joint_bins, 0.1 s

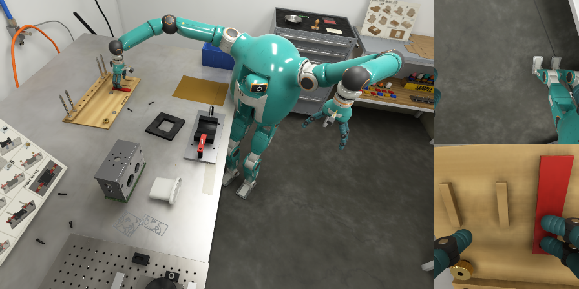R joints 92 80 -113 50 -68 70 135, 466 -665 936, -3 -20 -98, 86 49 -13, 65, tips 0 -42 141, 12 40 142, -12 41 142. L joints 3 129 17 94 -51 95 -75, 352 436 1193, 1 0 -100, 0 -100 0, 126, tips 0 75 145, 12 -74 147, -12 -74 147. Torso joints 482. Base. Camera 1105 482 1804, -55 -37 -75, -62 78 8

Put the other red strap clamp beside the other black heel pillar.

134 127 117 133 132 124 131 131 128 128 128 128 128 128 128 128 128 127 128 128 128 128 128 128 255 128 128 128 128 128 128 128 128 128 128 128 128 128
